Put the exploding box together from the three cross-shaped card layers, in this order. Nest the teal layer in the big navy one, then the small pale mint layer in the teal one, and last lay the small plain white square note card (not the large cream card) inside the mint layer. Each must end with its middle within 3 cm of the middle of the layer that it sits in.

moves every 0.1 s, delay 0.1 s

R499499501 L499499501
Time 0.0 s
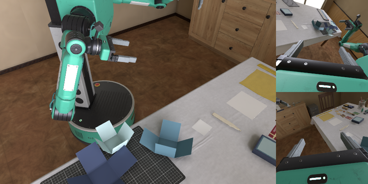C543 R495614431591532526526503404110e412683414 L566603525473534410408465514110e539637637

hold
R501498502
R505497503500499500500
R508496505500497501500
R512496506500496501500e510492491
R515496507500496501500e514491490
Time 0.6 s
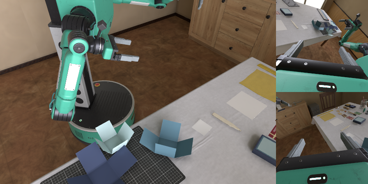C543 R499613433590533529530503405110e414680411 L566603525473534410408464514110e539637637

R518495509500496502500e514488488
R521495510500495503500e514484485
R523495511500495503500e515481484
R525496511500495504500e515479483
R527498512499495505500e515475483
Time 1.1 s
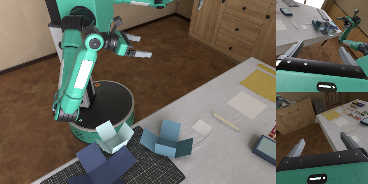C543 R511611437585538537538505408110e421671403 L566603525473534410408464514110e539637637

R529500512498496506500e515472482
R529503511498497507500e514470482
R529506508498499508500e512467482
R528509505497500508500e510465484
R527512501496501509500
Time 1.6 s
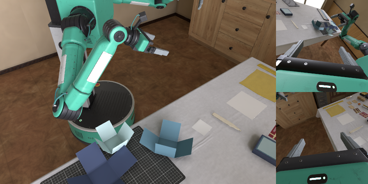C543 R527614442577551539542507409110e428654394 L566603525473534410408464514110e539637637

R526515495496503509500
R524519489496505509500e499462487
R520522483495507510500e496460488
R516523475495509510500e493461490
R513524468495510509500e493464493
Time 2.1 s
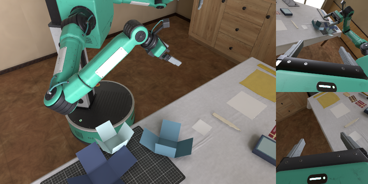C543 R539625435569567528531507405110e427634387 L566603525473534410408464514110e539637637

R508526462495512509500e488466494
R502526455495513509500e486468496
R496525451495514508500e485472498
R492524449495514507500e484476498
R487523447495514507500e483479500
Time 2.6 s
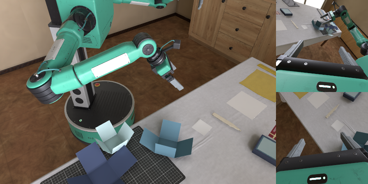C543 R541640410561579506508502400110e418617385 L566603525473534410408464514110e539637637

R482520447496514506500e482480501
R478519448496514506500e482483502 Le500501498
R476517451497513505500e483488502
R476514455497512504500e484489503
R474515459497511504500e485492503
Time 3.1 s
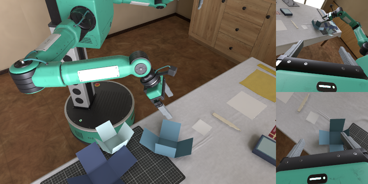C543 R531649386553584490486497401110e409608387 L566603525473534410408464514110e539637637

R476512465498509503500e487494503
R478509471499508502500e489495503
R481508478499507502500e492497502
R486505484499505502500
R491502490499503501500
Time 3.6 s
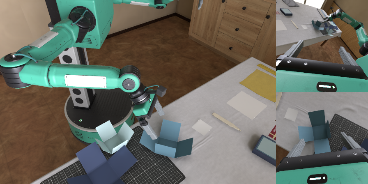C543 R520656369546586480471493405110e401604389 L566603525473534410408464514110e539637637

R495501496
hold
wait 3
R499498502
R499497503
hold
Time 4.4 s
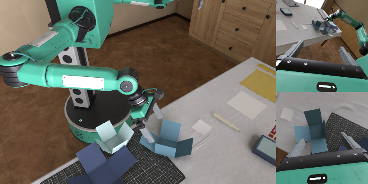C543 R519656368546586479470492405110e400603389 L566603525473534410408464514110e539637637

hold
R499498501
hold
R499499501500500500460
R501503498500500500460
R503508495500499500460
R506515491500499500460
R508521488499499500466
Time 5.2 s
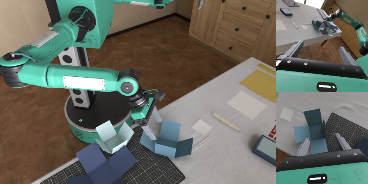C543 R520659366546586479471493405069e402604388 L566603525473534410408464514110e539637637

R511526488499498500500
R513529489500498500497
R513527492
R512523495499500500486
R509517499
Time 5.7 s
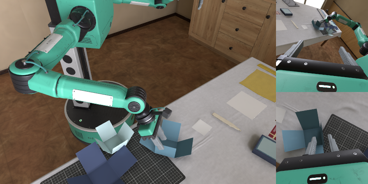C543 R527673360546587480473492404025e410611386 L566603525473534410408464514110e539637637

R507511502500500500479
R504505503
R502502503
hold
hold
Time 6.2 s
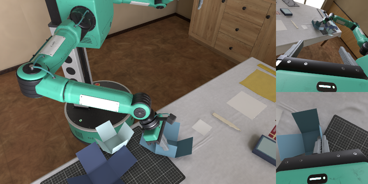C543 R530677361546586480473492404002e413613386 L566603525473534410408465514110e539637637

hold
R500496503
R500491504
R500481505
R498470505
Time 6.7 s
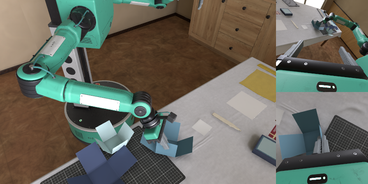C543 R530674362546587480473492404002e412612386 L566603524473534410408464514110e539637637

R496459504500501500500
R494451503500502500500
R490449500500503500500
R486450495500504499500
R477459490500506499500
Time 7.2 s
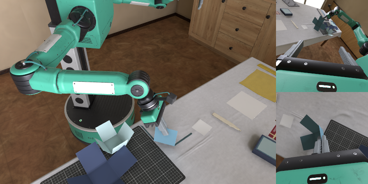C543 R526650361545586478469492405002e408608387 L566603525473534410408464514110e539637637

R468469486500508500500e478489505
R457480481500511500500e471486508
R450489477500513500500
R446495474500515500500
R445496474500515500500
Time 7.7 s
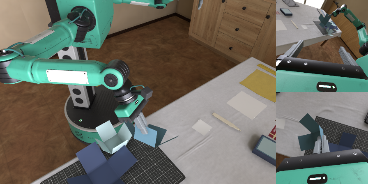C543 R503641350540586469450492414002e391599393 L566603525473534410408464514110e539637637

R444497474500515500500
R443496474500516500500
R444496474500516500500e473488517
R444497474499515501500e476491516
R450497477499514501500e480493514
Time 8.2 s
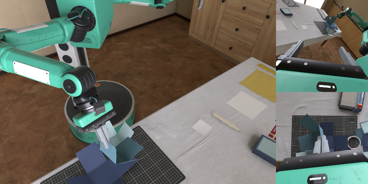C543 R477641337531586460430493429002e377591401 L566603525473534410408464514110e539637637

R457497481500512500500
R469497487500509500500
R480498492500505500500
R490498496
R496499499500501500500
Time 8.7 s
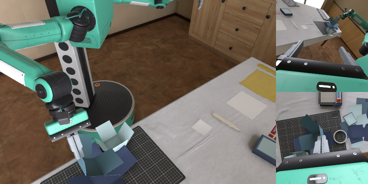C543 R460640329524586456419492441002e369588407 L566603525473534410408464514110e539637637

R499499501
hold
hold
hold
R500504501
R500511501
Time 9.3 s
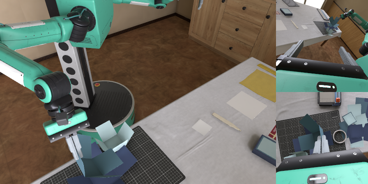C543 R459640329524586456419492442002e369588407 L566603525473534410408464514110e539637637

R501521501
R503528501499499500500
R503537501
R503543501500498500500
R503542502500498500500e508509492
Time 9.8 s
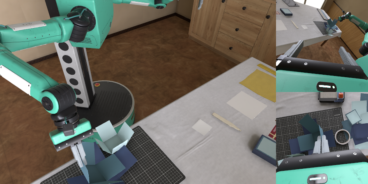C543 R461656329524586456420492441002e371590405 L566603525473534410408464514110e539637637

R503538504e509508492
R502532506e507506494
R500525507
R500518507
R500513506500499501516
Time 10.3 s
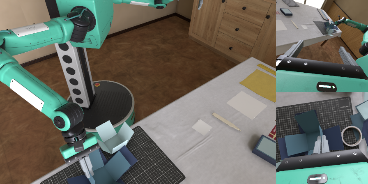C543 R462674331525586456421492440002e374592402 L566603525473534410408464514110e539637637

R500508504
R499504503500500500500
hold
hold
hold
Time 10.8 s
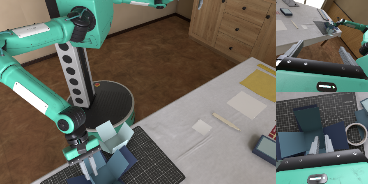C543 R463677332525586456421492439018e375593402 L566603525473534410408464514110e539637637

hold
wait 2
R498494503
R497489505
R495481509
R494475513500500500503
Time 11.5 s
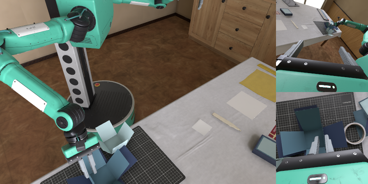C543 R462673334525586456421492439018e373591403 L566603525473534410408464514110e539637637

R496472520499500501500
R500473527499500501503e489493510
R508480534498500503500e495496505
R515488540497501504504e503497499
R523495547496501505500e512499492
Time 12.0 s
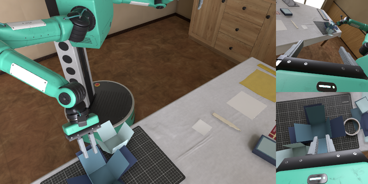C543 R464662349521586453421487440028e368587408 L566603525473534410408464514110e539637637

R527500552495501506503e521504485
R529502554495501507500e529510479
R530502554495501507504
R530503555495500507500
R528503553496500506500
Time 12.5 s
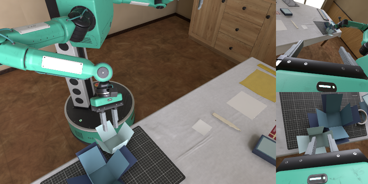C543 R479663377510583445423471443035e383592397 L566603525473534410408464514110e539637637

R525502548496501506500
R521501541496501505500
R515501530497501504500
R509500519
R504499510500500501500
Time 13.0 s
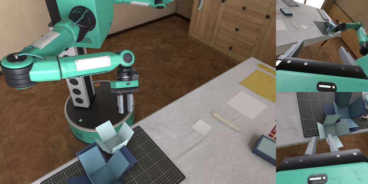C543 R489663395503580440425462446035e404606388 L566603525473534410408464514110e539637637

hold
hold
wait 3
R499500500
hold
hold
